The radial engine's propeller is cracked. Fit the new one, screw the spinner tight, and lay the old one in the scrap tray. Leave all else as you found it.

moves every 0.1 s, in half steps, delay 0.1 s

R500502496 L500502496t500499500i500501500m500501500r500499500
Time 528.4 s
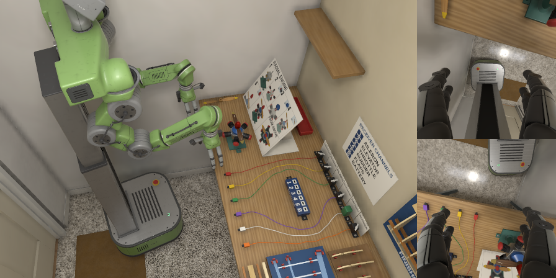C554 R505803453500600500459500591126t518426647i518574647m482574647r482426647e432767435 L478803518500600500541500409126t518574647i518426647m482426647r482574647e401757524

R508504482495498498500t500506500i500494500m500494500r500506500 Lt500494500i500506500m500506500r500494500
R524504462486494492500t500512500i500489500m500489500r500511500e524494506 L497500497t500488500i500512500m500512500r500488500
R546504437475490487500t500511500i500489500m500489500r500511500 L497500497t500489500i500511500m500511500r500488500
R565500415465484480500t500509499i500489499m500489499r500510499e533496509 Lt500491500i500511500m500511500r500489500e509502504
R584492402454480475500t500506500i500489500m500489500r500511500e540506509 Lt500494500i500511500m500511500r500489500
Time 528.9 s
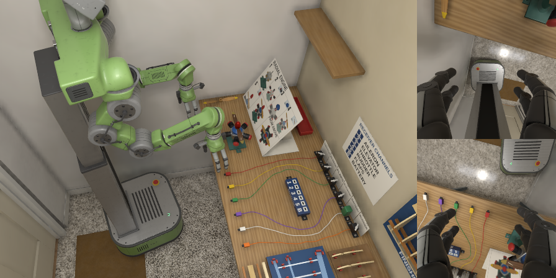C554 R512803443507599487455515588108t518438647i518562647m482562647r482438647e434767435 L478803518500600499541499409107t518562647i518438647m482438647r482561647e401757524

R598478395450478471500t500505500i500489500m500489500r500511500e541510507 Lt500495500i500511500m500511500r500489500
R606464397447476467500t500505500i500488500m500488500r500512500 Lt500495500i500511500m500511500r500489500
R611452405448472465500t500507500i500489500m500489500r500511500 Lt500493500i500511500m500511500r500489500
R612442419448470465500t500508500i500489500m500489500r500511500 Lt500492500i500511500m500511500r500489500
R610432431450470464500t500509500i500488500m500488500r500512500 Lt500492500i500511500m500511500r500488500
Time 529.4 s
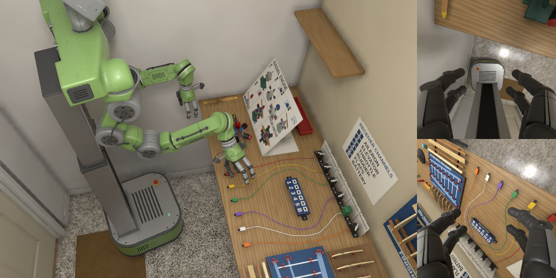C554 R540794417538578451448562559081t518448647i518545647m482545647r482455647e441769436 L478803518500600499541499409081t518552647i518455647m482455647r482545647e401758524

R608424446452470465500t500509500i500488500m500488500r500512500 Lt500491500i500512500m500512500r500488500
R605418458452468465500t500509500i500488500m500488500r500512500 Lt500491500i500506500m500506500r500495500
R601416476452466465500t500508500i500488500m500488500r500512500 Lt500491500i500505500m500505500r500495500
R595414490454464466500t500511500i500495500m500495500r500506500 Lt500490500i500504500m500504500r500497500
R588414505456462467500t500512500i500494500m500494500r500506500 Lt500495499i500509498m500509498r500491498
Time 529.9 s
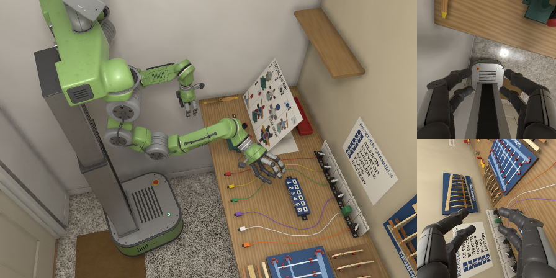C554 R570771407572538441462592512050t518462647i518528647m482528647r482472647e449772436 L478803518500600499541499409055t518538647i518467647m482467647r482533647e401758524

R582414518458460468500t500512500r500504500 Lt500481496i500530491m500530491r500471491
R574418531458458468500t500505499i500491498m500491498r500509498 Lt500496500i500499500m500499500r500501500
R564422542459458470500t500517494i500472489m500472489r500528489 Lt500500501i500492502m500492502r500508502
R553428553459456470500t500502500i500498500m500498500r500502500
R543434561460454471500t500512497i500488496m500488496r500512496
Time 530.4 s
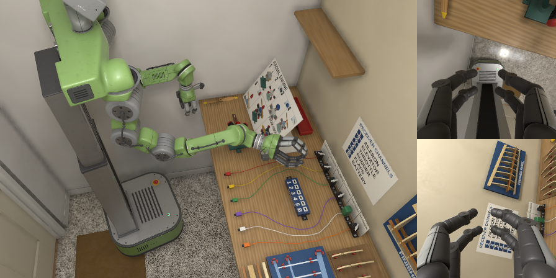C554 R591748415594496465492594467012t518481644i518509642m482509642r482491642e456773435 L478803518500600499541499409040t518529647i518473646m482473646r482527646e401758524

R530444560463456475500t500495503i500515505m500515505r500485505 Lt500501500
R515456553468462479500
R508466550472466480500
R501472562469462481500e524428500 L507492494
R495476574464456482500e534464498 L522482495e523498502
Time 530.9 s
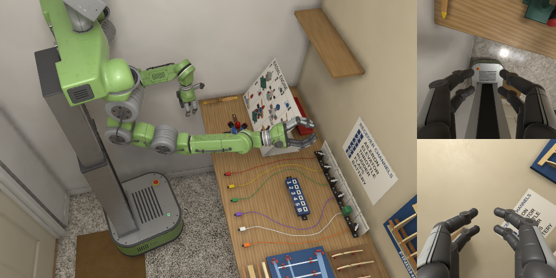C554 R597735433596471503525578443028t518477647i518522647m482522647r482478647e458758433 L478803518500600499541499409044t518530647i518470647m482470647r482530647e401758524

R487490582462450483500e528488502 L544466491e560486499
R479500580460448482500e524498500 L560454490e576474497
R468516575460448482500 L568446487
R457522571461450484500 L568444487
R445532563460450486500 L567446482
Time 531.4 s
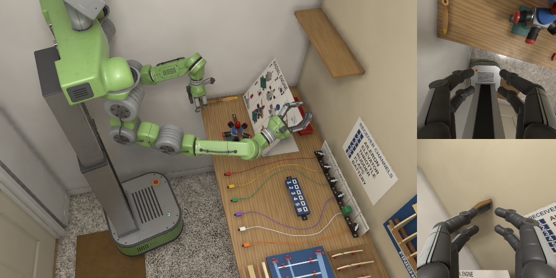C554 R592734456578467553562549439030t518477647i518523647m482523647r482477647e464754430 L492792516500600499541500409044t518530647i518470647m482470647r482530647e415752522

R437542557458448485500 L568448480
R432552544458448485500 L572454478
R428562533459450488500 L576460473
R424572518458450490500 L581466467501516498500
R421578504456450491500 L586468460501538498500
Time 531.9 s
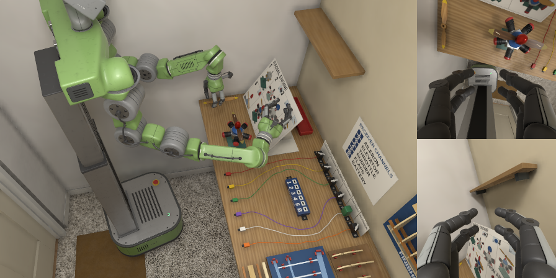C554 R574747471544487589589521460030t518477647i518523647m482523647r482477647e469753427 L512780511499600500540500408044t518530647i518470647m482470647r482530647e435740518

R419584490454450490500 L586474456501550498500
R419586476454452490500 L585482453499552497500
R419588461456452491500 L570490457499544497500
R421588447455454493500 L551496464499534497500
R430580442458458492500 L534500474499524497500
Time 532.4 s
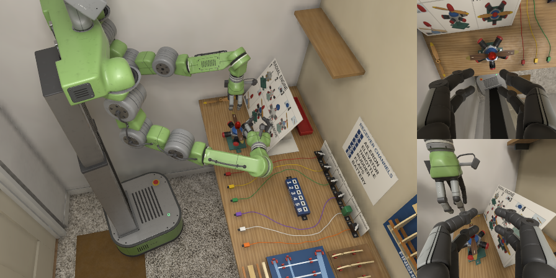C554 R553770466504523597600503495030t518477647i518523647m482523647r482477647e473751423 L533774501498600500501500400044t518530647i518470647m482470647r482530647e456726512

R444566444464466492500 L522502481499516497500
R463546455474476495500 L510502487499510497500
R477528468483484499500 L506502492499506497500
R487514481491490500500
R493506490
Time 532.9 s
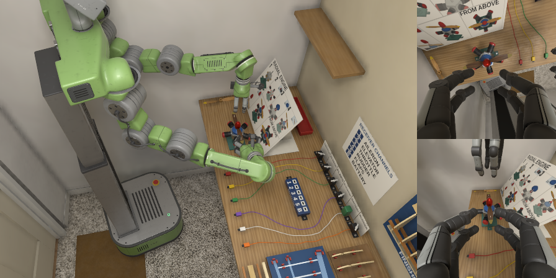C554 R542784455484546587598500518030t518477647i518523647m482523647r482477647e476747420 L539774498499600500489500401044t518530647i518470647m482470647r482530647e462722509

hold
L495502496
hold
R495506496e512506508 L495508498e516510514
R495520496e514518508 L495522498e516522514
R497536497e511532509 L496538498e513530515
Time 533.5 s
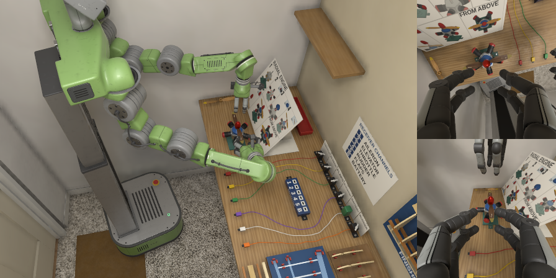C554 R541785455483547587598500519030t518477647i518523647m482523647r482477647e477746420 L539774497500600500489500401044t518530647i518470647m482470647r482530647e462723509

R497538497e511538509 L497538497e513530515
R498532495e511536509 L496532498e513528515
R498528495e511536509 L495530498e511526514
R497530497e511536509 L495532498e511526514
R495528496e509536509 L495530498e513526515
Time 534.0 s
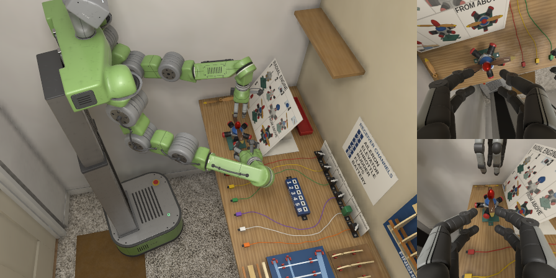C554 R542794455483547587598500519030t518477647i518523647m482523647r482477647e477754420 L539783497500600500489500401044t518530647i518470647m482470647r482530647e462731509

R497528497e509534509 L495528498e513526515
R497524497e511532509 L496524498e514524513
Re511526509 Le514516513
hold
L495500498
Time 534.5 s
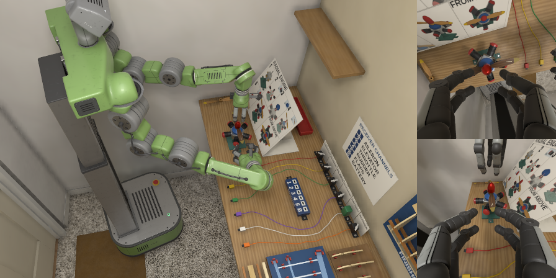C554 R542800455483547587598500519030t518477647i518523647m482523647r482477647e477761420 L539790497500600500489500401044t518530647i518470647m482470647r482530647e462739509

hold
hold
L495506496502508501500t500496500i500503500m500503500r500497500
L495512496502516501500t500495500i500505500m500505500r500495500
L495522498501524498500t500495500i500505500m500505500
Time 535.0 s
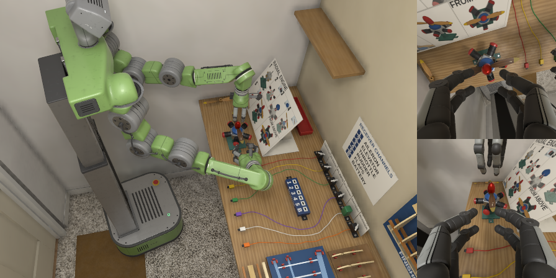C554 R541800455483547587598500519030t518477647i518523647m482523647r482477647e477761420 L539790497499600500486500401041t518528647i518471647m482471647r482529647e462739509

L494528499501530498500t500496500i500505500m500505500r500495500
L492530499500536500500t500490497i500513496m500513496r500487496
L493530497500538500500t500498500i500502500m500502500r500498500
L493532497502536501500
L493530497502534501500
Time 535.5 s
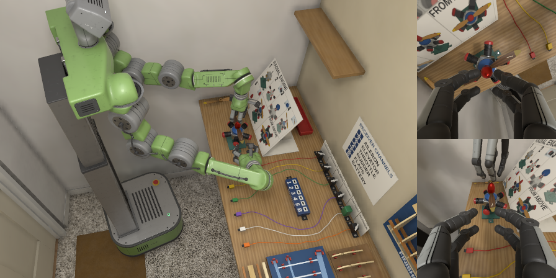C554 R541800455483547587598500519030t518477647i518523647m482523647r482477647e477761420 L538796497500600500460500408022t518519645i518482645m482482645r482519645e461742509

L495522498500526500500
L495514498500516500500t500501500
L496506498501508498500
hold
hold
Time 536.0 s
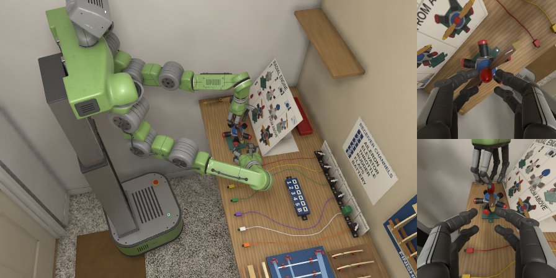C554 R542800455483547587598500519030t518477647i518523647m482523647r482477647e477761420 L538801497500600501442500418029t518523647i518477646m482477646r482523646e460744509

hold
hold
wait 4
L493502497
L491502496
hold
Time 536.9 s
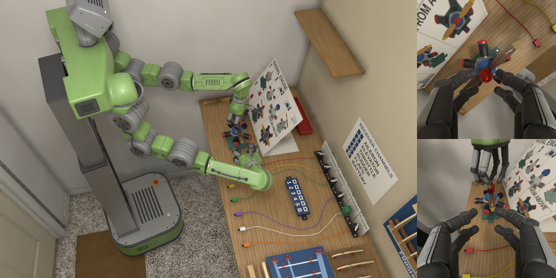C554 R542800455483547587598500519030t518477647i518523647m482523647r482477647e477761420 L537802497500600501442501418030t518523647i518477646m482477646r482523646e460744509

hold
hold
L499516497
L501530498499500502500t500497500i500502500m500502500r500498500
L500532500t500495500i500505500m500505500r500495500
L498526499t500495500
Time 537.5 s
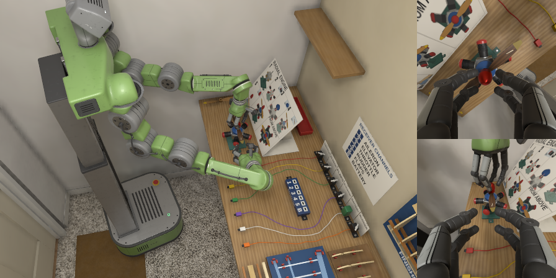C554 R541800455483547587598500519030t518477647i518523647m482523647r482477647e477761420 L538805497499600500442500418027t518522647i518478646m482478646r482522646e461745509

Lt500495500i500505500m500505500r500495500
L495504498t500495500i500505500m500505500r500495500
L495500498t500495500i500505500m500505500r500495500
Lt500495500i500505500m500505500r500495500
Lt500495500i500505500m500505500r500495500
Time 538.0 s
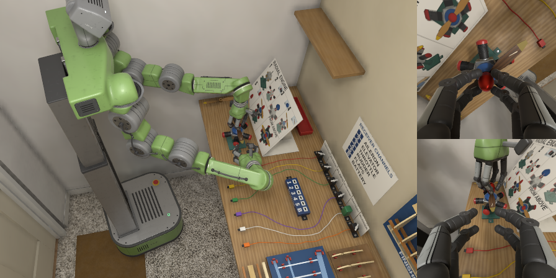C554 R541800455483547587598500519030t518477647i518523647m482523647r482477647e477761420 L538808497499600500442500418013t518514647i518485647m482485647r482515646e461747509

L496502498500490500500t500495500i500505500m500505500r500495500
L495502498500454500500t500495500i500506500m500505500r500495500
L495500498500414500500t500499500i500506500m500505500r500495500
L494500499500394500500i500506500m500506500r500495500
L494500499500388500500t500496498i500503498m500506497r500498499
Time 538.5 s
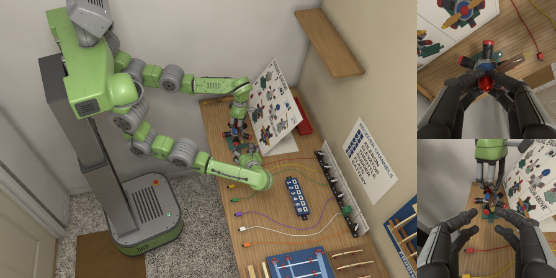C554 R542800455483547587598500519030t518477647i518523647m482523647r482477647e477761420 L538808497500600500471500404002t519509647i518491647m482490648r482508647e461748509

R495500496 L492502499500386500500t500490496i500508495m500513493r500491495
L495500498502388501500t500486494i500515492m500515492r500486493
L495498498502388501500t500487494i500514493m500515493r500486493
L493496497501388498500t499487494m500516493
L495496498501388498500
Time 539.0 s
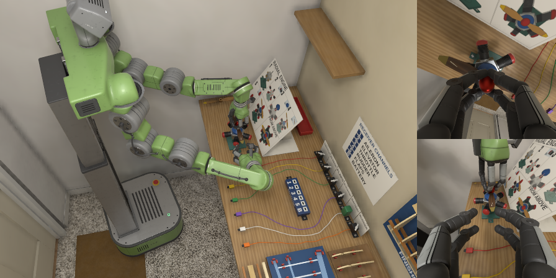C554 R542800455483547587598500519030t518477647i518523647m482523647r482477647e477761420 L538808497499600500566500425000t519508647i518496645m482494646r482504645e461752509

L495496498500388500500t499489495i500512494m500512494r500489494
L495496498500388500500t499488494i500514493m500514493r500487493
L495496498500388500500
L495496498500388500500r500486493
L494496499500388500500
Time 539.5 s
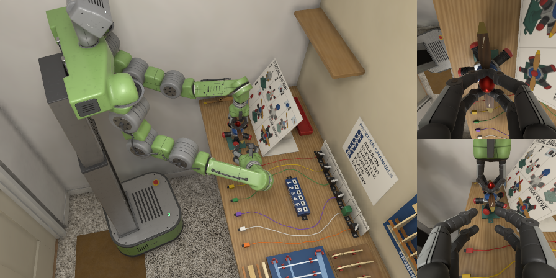C554 R542800455483547587598500519030t518477647i518523647m482523647r482477647e477761420 L538808497500600500596500527000t519507646i518495645m482496645r482505645e461757509

L494496499500388500500
L494496499500388500500
L494496499500388500500
L494496499500388500500
L494496499500390500500
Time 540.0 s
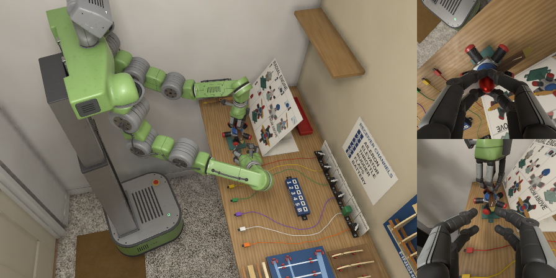C554 R542800455483547587598500519030t518477647i518523647m482523647r482477647e477761420 L538808497500600500527500596000t519507646i518495645m482495645r482505645e461758509

L492496499500388500500
L491496500500388500500
L492496499499388502500t499489495m500514493
L492496499499388502500
L492496499502388501500
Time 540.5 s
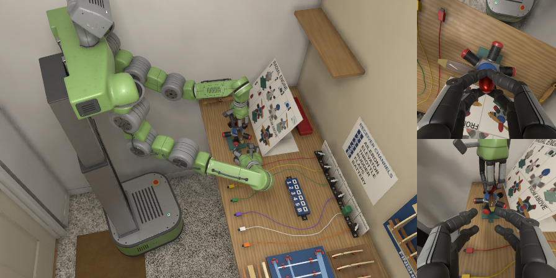C554 R542800455483547587598500519030t518477647i518523647m482523647r482477647e477761420 L538808497500600499440500580000t519505646i518495645m482495646r482505645e461759509

L492496499502388501500
L492496499500390500500
L492496499500390500500
L492496499500396500500
L492496499500434500500t499496497i500508495m500508495r500493496
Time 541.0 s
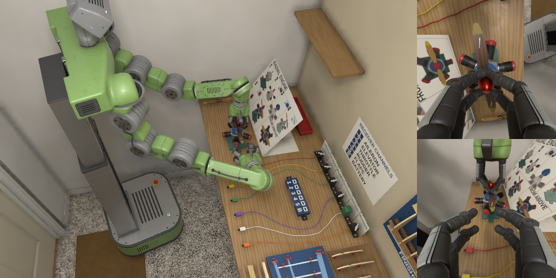C554 R542800455483547587598500519030t518477647i518523647m482523647r482477647e477761420 L538808497500600500400500491000t520505646i518495646m482495646r482504645e462760509

L492496499500474500500t499506500i500496499m500496499r500505500
Lt499512501i500488501m500488501r500513501
Lt499513501i500487501m500488501r500514501
Lt499510501i500488502m500488502r500513502
Lt500503500i500493501m500495501r500506501
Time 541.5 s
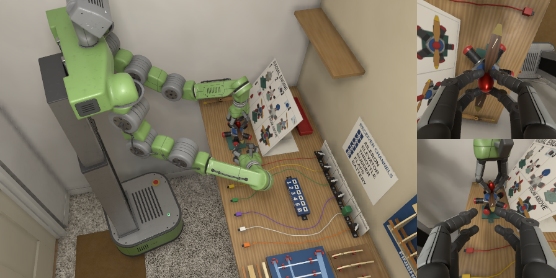C554 R541800455483547587598500519030t518477647i518523647m482523647r482477647e477761420 L538808497500600500408500461014t519515646i518486646m482486646r482514646e462760509

Li500499500m500499500r500501500
Lr500499500
Li500502500
L497500497m500501500r500499500
Li500501500
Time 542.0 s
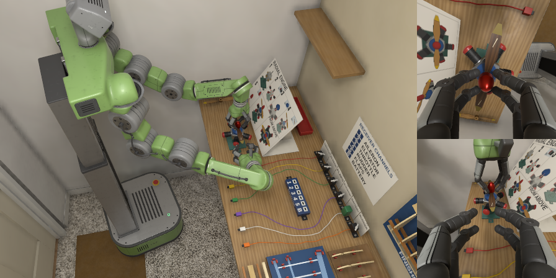C554 R542800455483547587598500519030t518477647i518523647m482523647r482477647e477761420 L538808497500600500408500462022t519519647i518481647m482481647r482519647e462760509

L495500498
hold
hold
L495500498500546500500
L495500498500592500500
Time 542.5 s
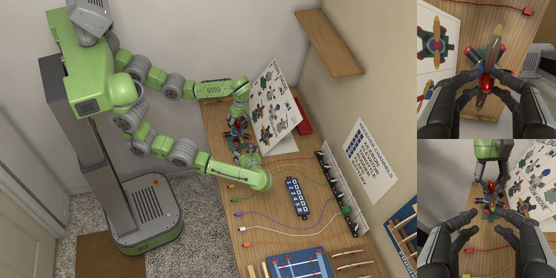C554 R541800455483547587598500519030t518477647i518523647m482523647r482477647e477761420 L538808497500600500406500465021t519518647i518482647m482482647r482518647e462760509

L494500499500610500500
L496500500502612501500
L496498498502612501500
L495500498500612500500
L495500498500612500500
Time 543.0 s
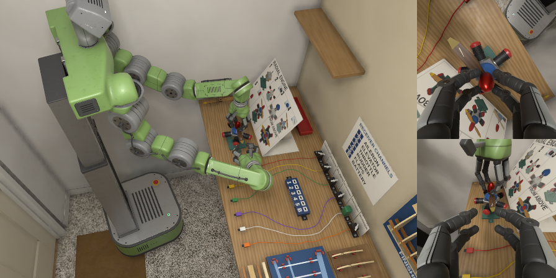C554 R541800455483547587598500519030t518477647i518523647m482523647r482477647e477761420 L538808497500600500420500560021t519518647i518482647m482482647r482518647e462758509

L496500498500612500500
L496498498500612500500
L494500499500612500500
L495500498501612498500
L495500498501612498500
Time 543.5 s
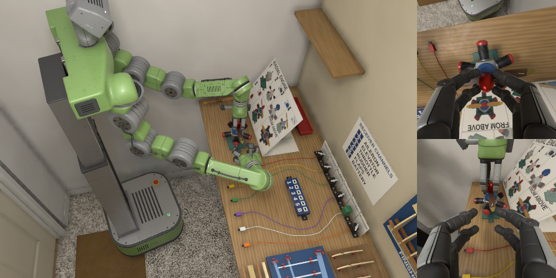C554 R541800455483547587598500519030t518477647i518523647m482523647r482477647e477761420 L538808497499600499510501600021t519518647i518482647m482482647r482518647e462757509

L495500498502610501500
L495502498502610501500
L496500498500612500500
L496500498500612500500
L496500498500612500500
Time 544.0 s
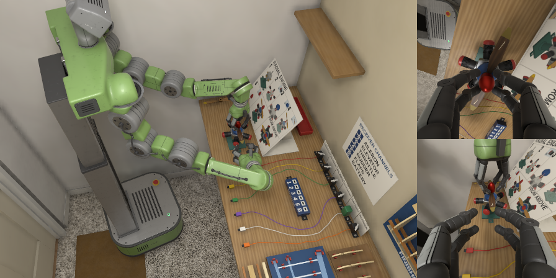C554 R541800455483547587598500519030t518477647i518523647m482523647r482477647e477761420 L538808497499600500590501544021t519518647i518482647m482482647r482518647e462755509

L495500498501612498500
L495500498501612498500
L495500498500610500500
L496500498500612500500
L496502498500612500500
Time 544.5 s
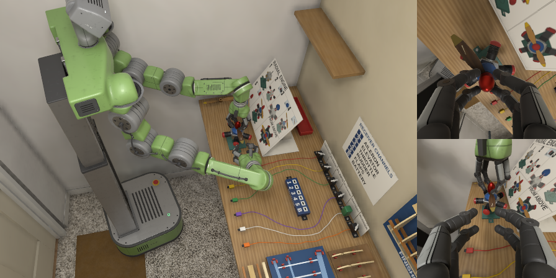C554 R541800455483547587598500519030t518477647i518523647m482523647r482477647e477761420 L538808497500600500585500447021t519518647i518482647m482482647r482518647e461753509

L496502498500612500500
L495500498500612500500
L495500498501612498500
L495500498501610498500t500497500i500503500m500503500r500497500
L496500498500612500500t500495500i500505500m500505500r500495500
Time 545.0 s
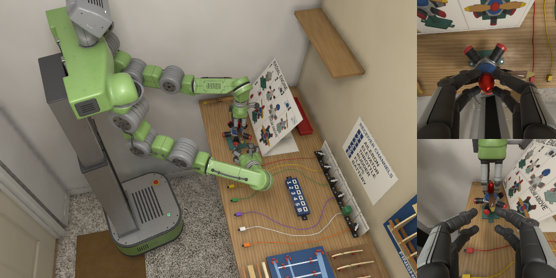C554 R541800455483547587598500519030t518477647i518523647m482523647r482477647e477761420 L538808497500600500488500401020t519518646i518482647m482482647r482518647e460748510

L496500498500604500500i500505500m500505500
L496500498500566500500t500495500i500506500m500505500r500495500
L495502498500516500500t500495500i500506500m500505500r500495500
L495500498500458500500t500495500i500506500m500505500r500495500
L495500498502414501500t500501500i500506500m500501500r500495500
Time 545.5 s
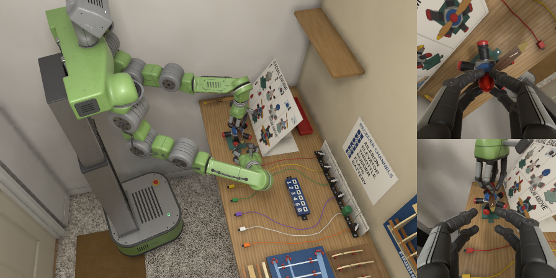C554 R542800455483547587598500519030t518477647i518523647m482523647r482477647e477761420 L538808497500600499453499412004t519510647i518490647m482489647r482511647e461747510

L496500498502392501500i500501500r500495500
L496500498500388500500t500499499i500502499m500502499
L495500498501388498500t500493498i500507497m500509497r500494497
L495500498500388500500t500489496i500514493m500515493r500488493
L495500498500388500500t500488495i500517491m500518492r500484491
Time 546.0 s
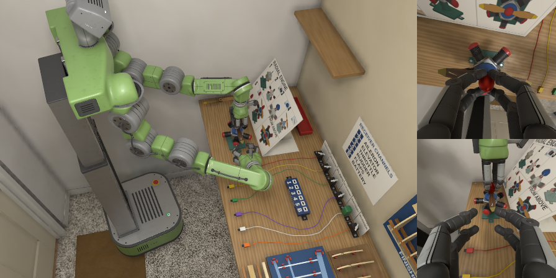C554 R541800455483547587598500519030t518477647i518523647m482523647r482477647e477761420 L538808497500600500540500408000t519509646i518493647m482492646r482507647e461750510

L495498498500388500500
L495498498502388501500m500515493
L496498498502388501500i500515493r500486493
L496498498500388500500
L496498498501388498500
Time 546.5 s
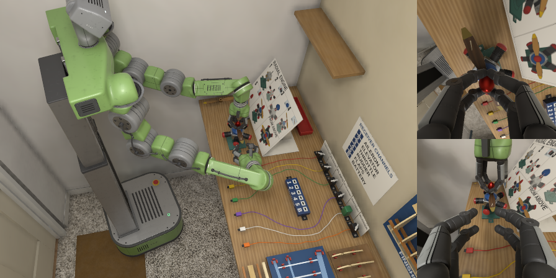C554 R541800455483547587598500519030t518477647i518523647m482523647r482477647e477761420 L538808497499600500599501487000t519507645i518494646m482494646r482506646e461754509

L496498498500390500500
L496498498500390500500
L496498498500388500500
L496498498500388500500
L496498498500388500500
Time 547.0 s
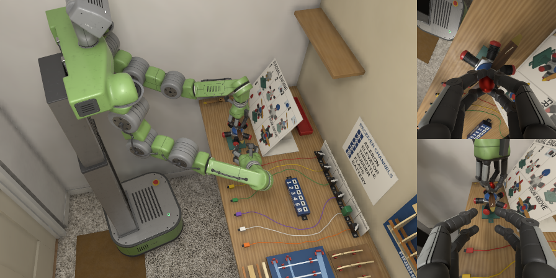C554 R541800455483547587598500519030t518477647i518523647m482523647r482477647e477761420 L538808497500600500563500578000t519507645i518494646m482494646r482506646e461757509

L495498498502388501500
L494498499502388501500
L494498499500388500500
L494498499500388500500
L494498499500388500500
